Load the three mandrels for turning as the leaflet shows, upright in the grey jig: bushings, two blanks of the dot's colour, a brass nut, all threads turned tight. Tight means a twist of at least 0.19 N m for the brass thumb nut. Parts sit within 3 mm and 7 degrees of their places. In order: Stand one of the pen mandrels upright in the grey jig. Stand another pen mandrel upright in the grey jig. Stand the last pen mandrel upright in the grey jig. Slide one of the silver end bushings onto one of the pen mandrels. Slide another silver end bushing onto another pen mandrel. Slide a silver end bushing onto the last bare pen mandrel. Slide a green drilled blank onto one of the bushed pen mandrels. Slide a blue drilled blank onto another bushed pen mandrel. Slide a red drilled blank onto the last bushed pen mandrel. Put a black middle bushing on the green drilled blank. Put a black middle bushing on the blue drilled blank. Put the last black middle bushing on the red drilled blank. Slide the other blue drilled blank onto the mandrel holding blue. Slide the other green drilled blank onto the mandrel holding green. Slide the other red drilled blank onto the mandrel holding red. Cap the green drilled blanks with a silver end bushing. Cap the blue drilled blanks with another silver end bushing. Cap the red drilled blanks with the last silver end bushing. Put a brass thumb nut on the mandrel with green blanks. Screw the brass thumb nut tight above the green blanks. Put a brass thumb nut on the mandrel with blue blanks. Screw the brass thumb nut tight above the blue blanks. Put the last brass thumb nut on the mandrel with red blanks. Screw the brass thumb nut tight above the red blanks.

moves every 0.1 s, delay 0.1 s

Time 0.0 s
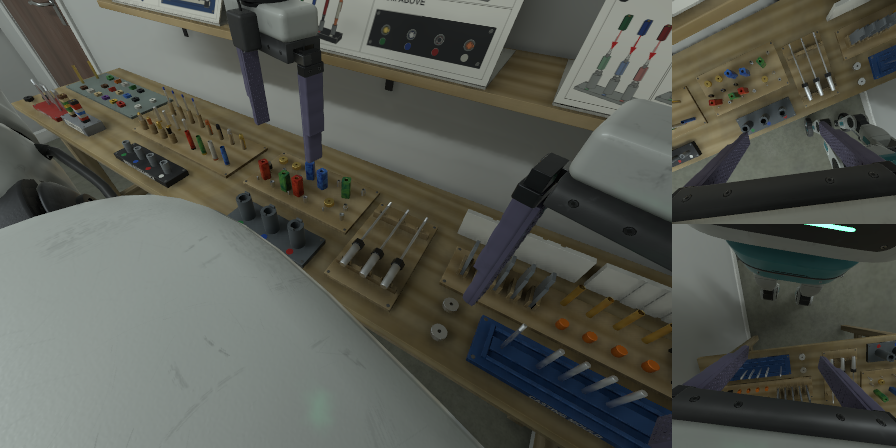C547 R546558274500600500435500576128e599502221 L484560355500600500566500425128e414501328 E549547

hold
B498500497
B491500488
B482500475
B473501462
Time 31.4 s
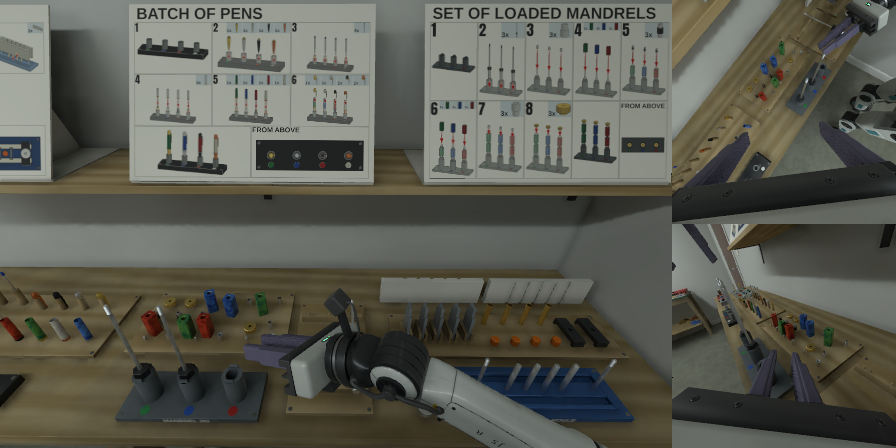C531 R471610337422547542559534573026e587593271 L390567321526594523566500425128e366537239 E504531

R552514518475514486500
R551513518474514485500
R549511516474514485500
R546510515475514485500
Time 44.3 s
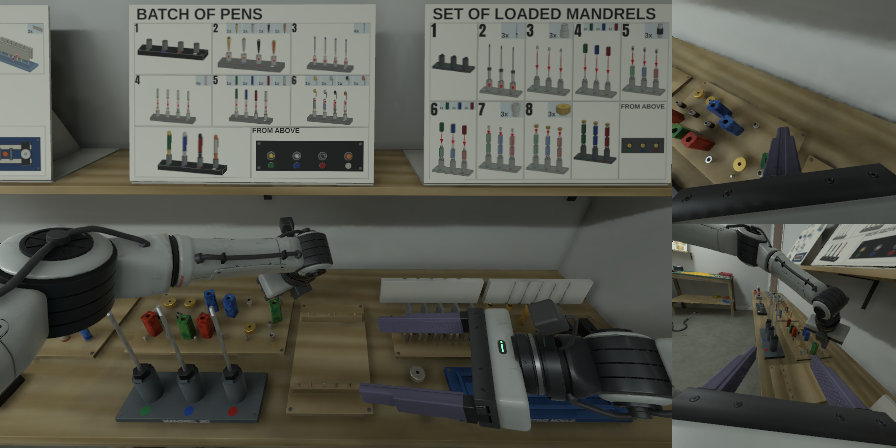C531 R516590318411534529531500595099e626522263 L468623383463579549580500560000e437545306 E504531

L500481501
L500481501
L500489500
hold
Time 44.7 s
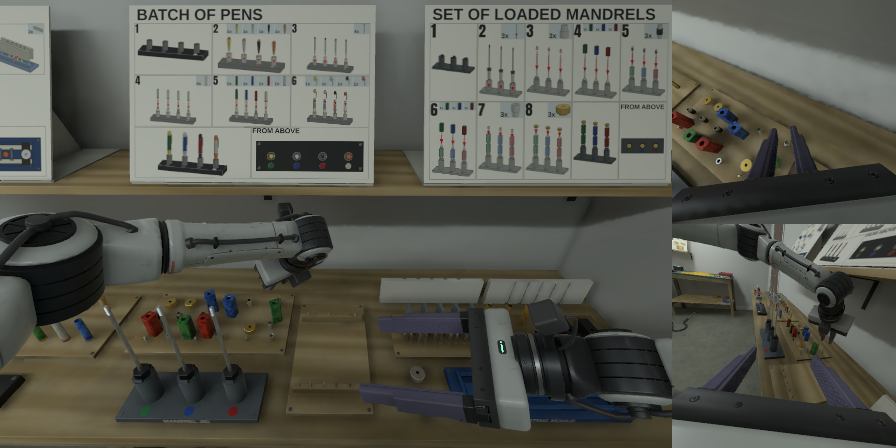C531 R516590318411534529531500595099e626522263 L468615383463579549580500560023e436541306 E504531

L500500500
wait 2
L488500499500498499500e490494499
L476500499501496498500
L468499498501494496500
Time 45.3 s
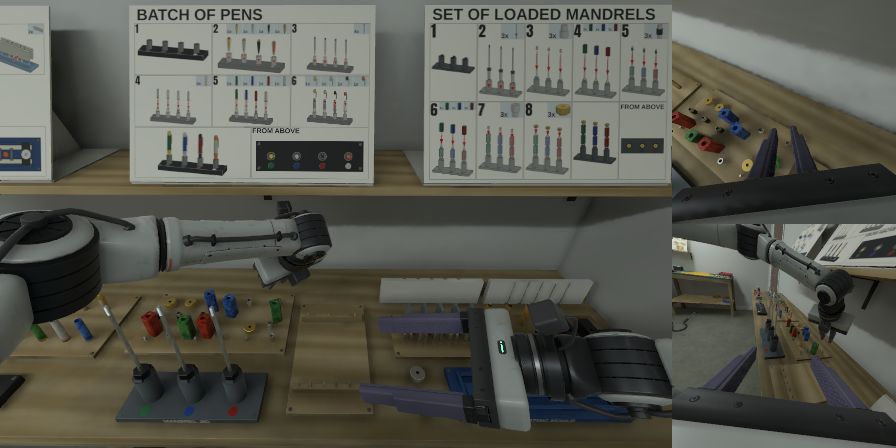C531 R516590318411534529531500595099e625522263 L466615383463579549579500561023e434540306 E504531

L466498497501493495500
L471499497501493496500
L481501498501495497500
L490502499
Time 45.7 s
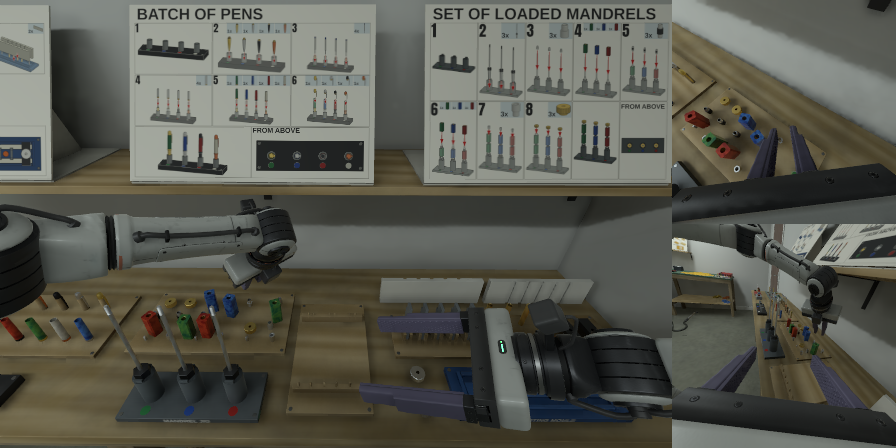C531 R516590318411534529531500595099e626522263 L454614382463580547574494567023e422539304 E504531

hold
hold
hold
hold
L500512500497500500500
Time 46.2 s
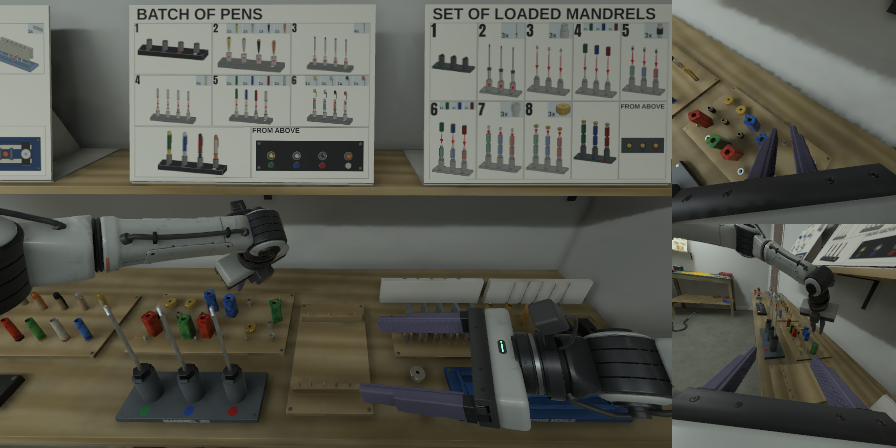C531 R516590318411534529531500595099e626522263 L450614382463580547571492570023e420539303 E504531

L500523500493500500500
L500527500493500500500e514512504
L501525500494500500500e514510503
L500521499
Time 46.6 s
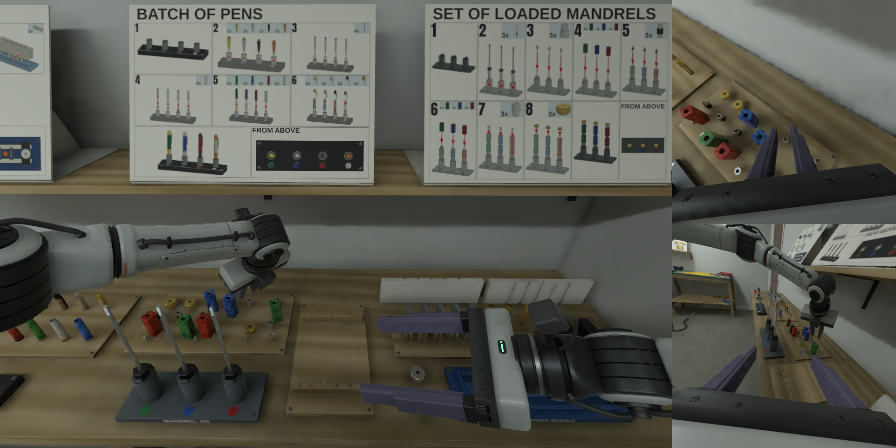C531 R516589318411534529531500595099e626522263 L450622382463584540571498570023e424543304 E504531

L500516500499500500477
L500510500
hold
hold
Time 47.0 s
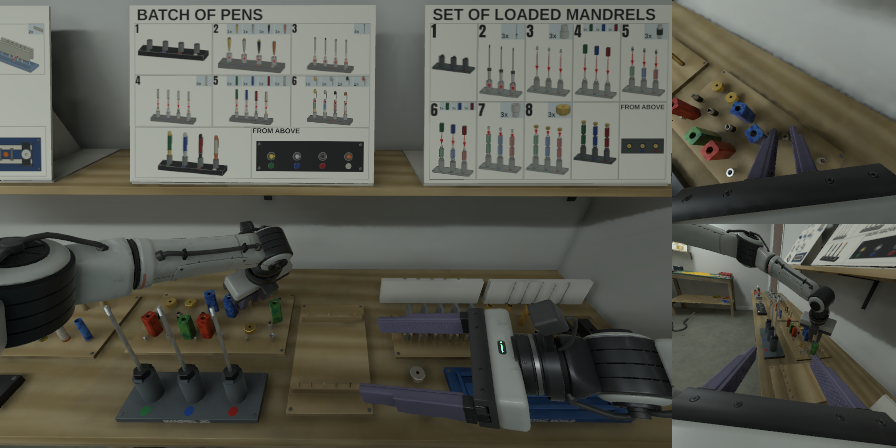C531 R516590318411534529531500595099e626522263 L450630381463585537571500570023e427547305 E504531

hold
hold
hold
hold
L500487500
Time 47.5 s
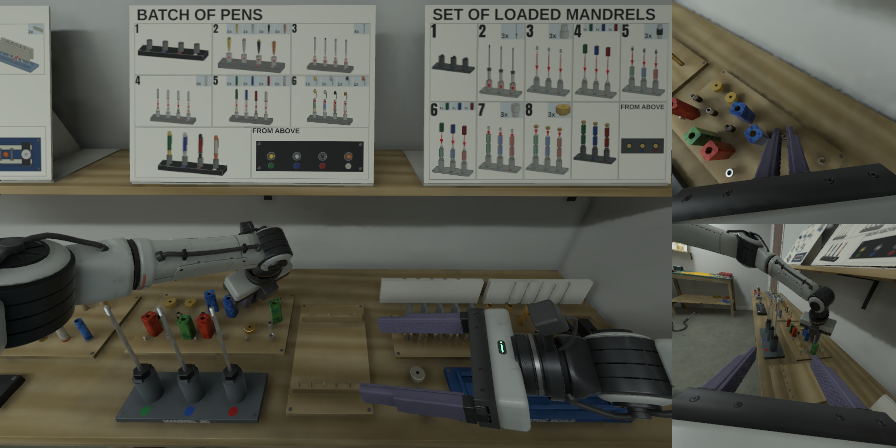C531 R516590318411534529531500595099e626522263 L450630382463585538571500570010e427547305 E504531

L500473499500502500500
L502463494500505500500
L503459488500508500500e479474494
L502459480500511500500e472473491
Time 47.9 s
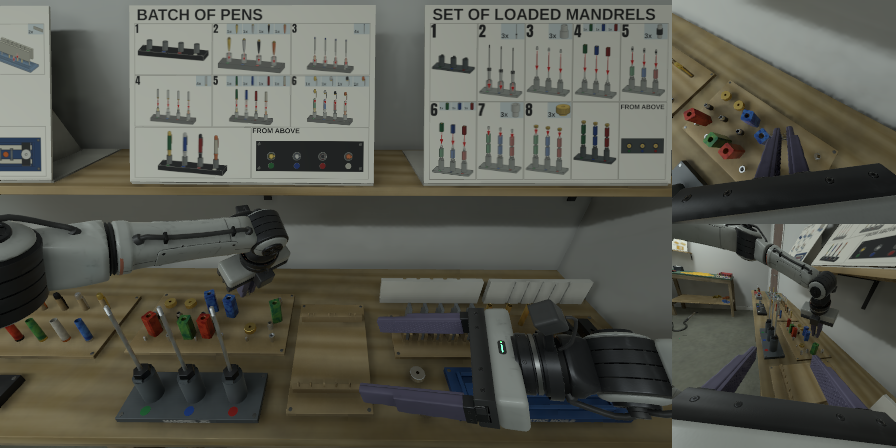C531 R516590318411534529531500595099e626522263 L451617380465585540575500566010e423542304 E504531

L498462471499512501500e465474485
L491465465500513501500e460477480
L485468461499513500500
L479469461499512500500
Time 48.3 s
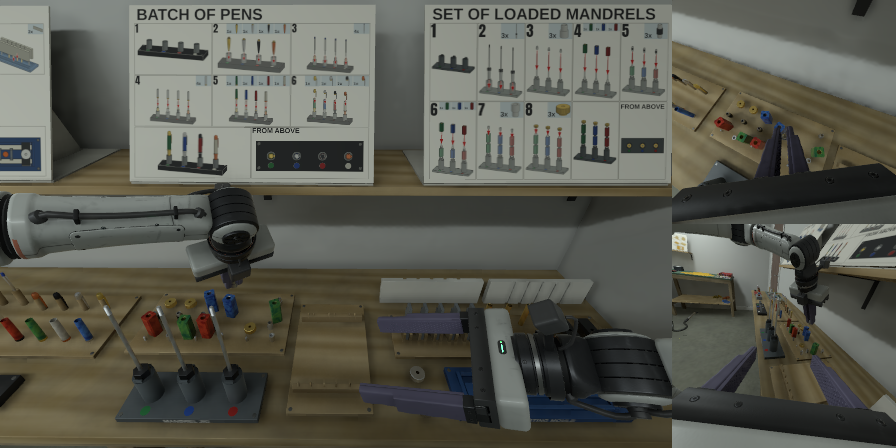C531 R516590318411534529531500595099e625522263 L449601367473584547586500551010e407530297 E504531

L474469462499511500500
L471470463499510501500
L470470463499508501500
L470471464499507500500
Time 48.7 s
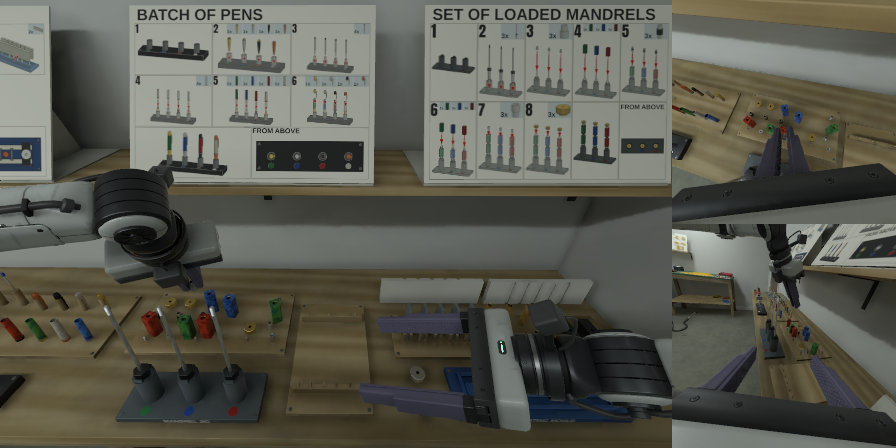C531 R516590318411534529531500595099e626522263 L438587351481584551593500536010e387526282 E504531

L470472465499506500500e469502454
L472474466498505500500e475504457
L476478469498504500500e481506462
L483486475
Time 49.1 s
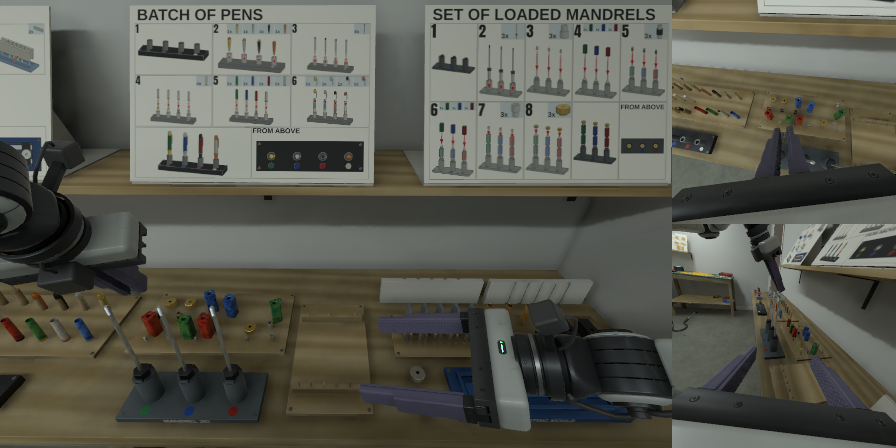C531 R516590318411534529531500595099e626522263 L427576337486584552596499528010e373527262 E504531

L490493480499501501500
L495498489
hold
hold
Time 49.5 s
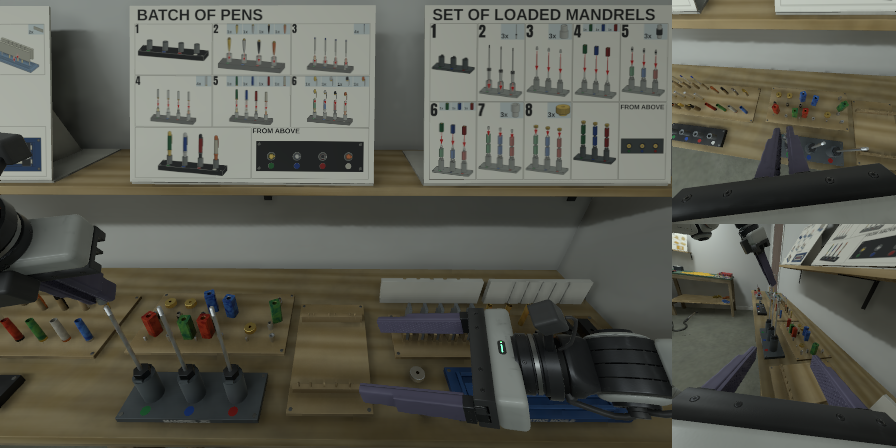C531 R516590318411534529531500595099e626522263 L421572329486585552597500525010e369530253 E504531

L500500500
hold
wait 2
L500503500
L500506500
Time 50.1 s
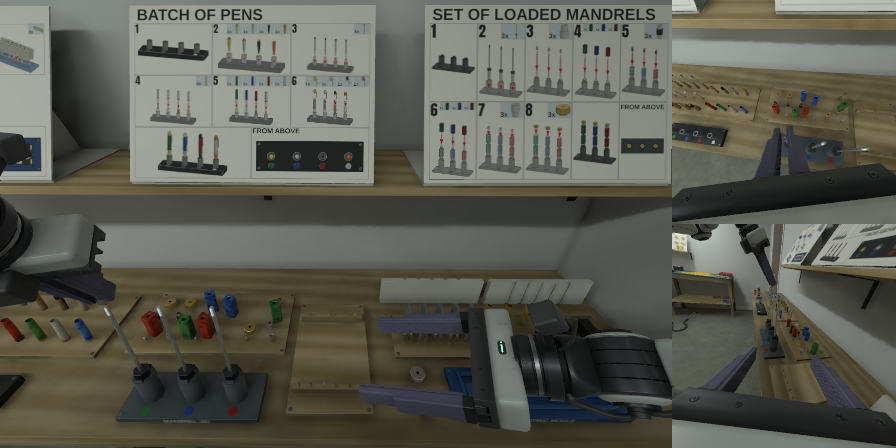C531 R516590318411534529531500595099e626523263 L421572329486585551597500525010e369530253 E504531

L500508501
L500507500
L500505500
hold
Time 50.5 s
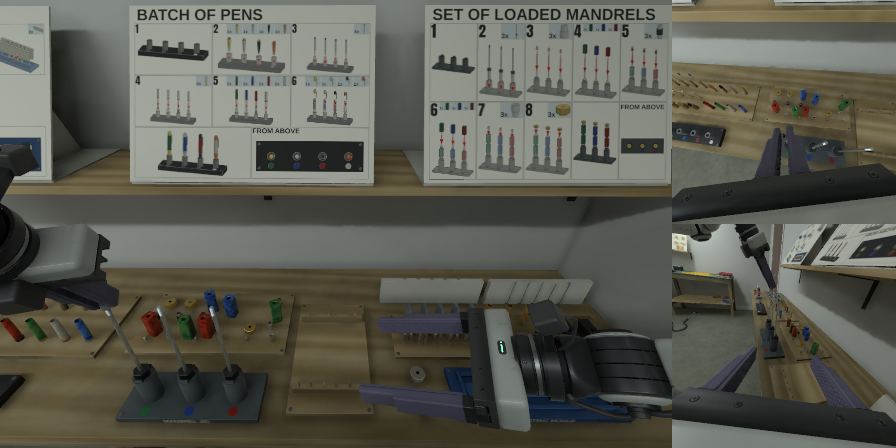C531 R516590318411534529531500595099e626523263 L421575329486585551597500525010e369530253 E504531

hold
hold
L500511500
L500524500
L500535500
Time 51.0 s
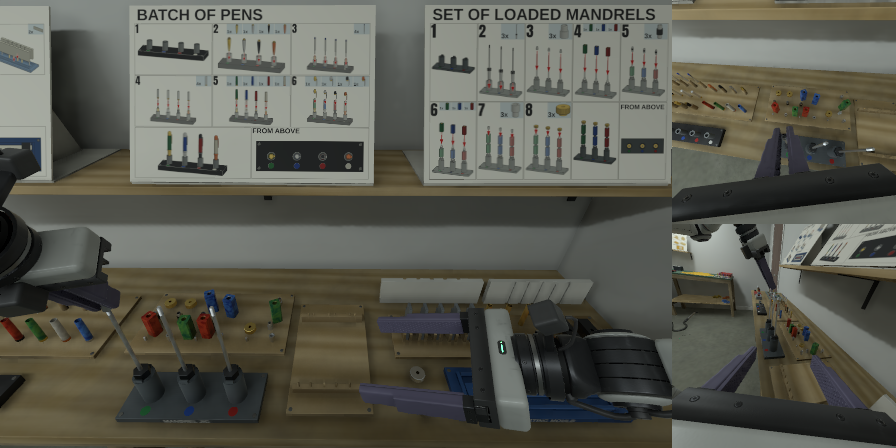C531 R516590318411534529531500595099e626523263 L421576329486585551597500525010e369531252 E504531

L500541500
L500543499
L500542499
L500538500
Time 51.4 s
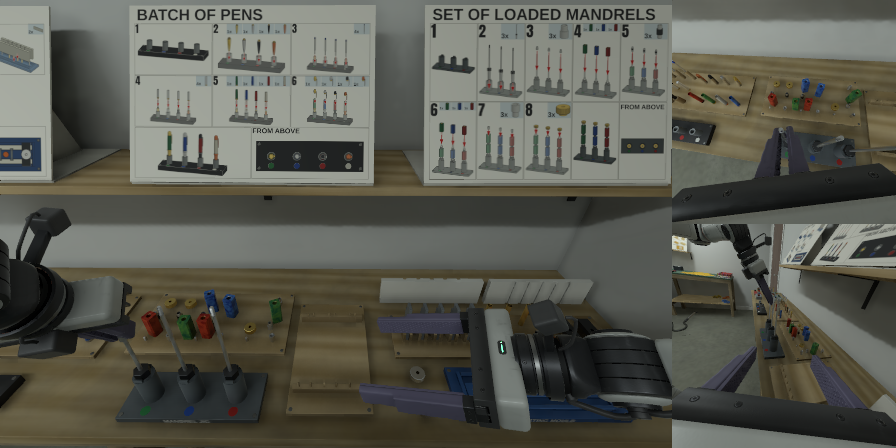C531 R516590318411534529531500595099e626522263 L421592329486585551597500526010e369535252 E504531

L500534500
L500526500
L500517500
L500508500
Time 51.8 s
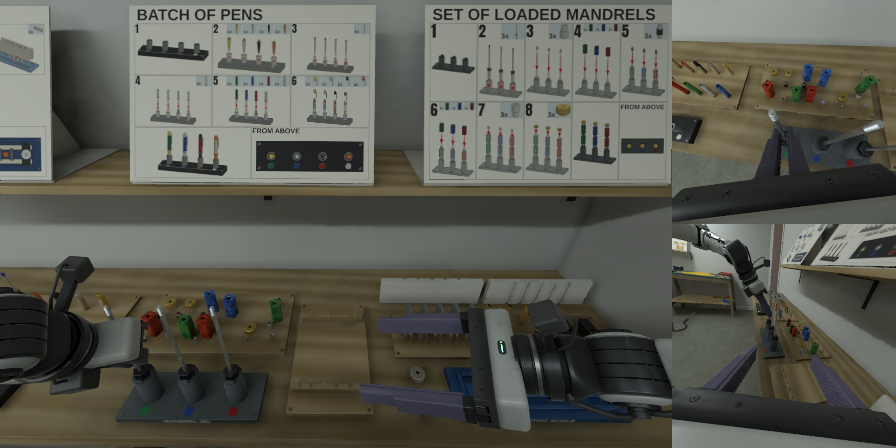C531 R516590318411534529531500595099e626522263 L421609329486585551597500525010e369538253 E504531

hold
hold
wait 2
L500501500500500500512
hold
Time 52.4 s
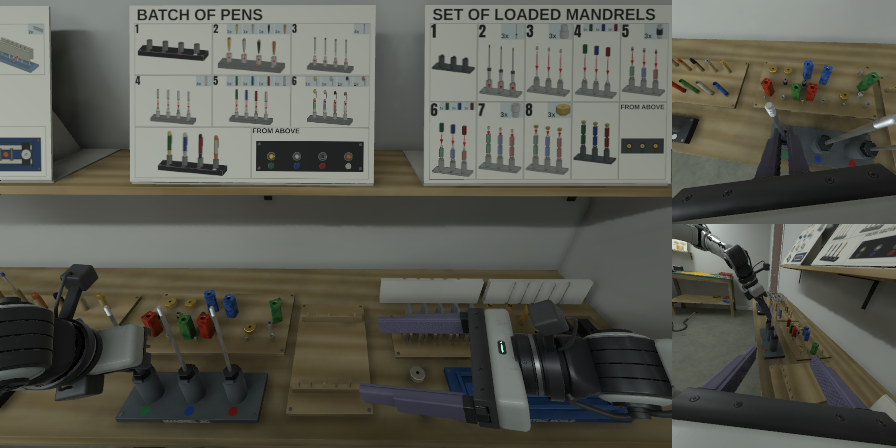C531 R516590318411534529531500595099e626523263 L421611329486585551597500525010e369539253 E504531

hold
L500500500
L500492500e500495498
L500478500
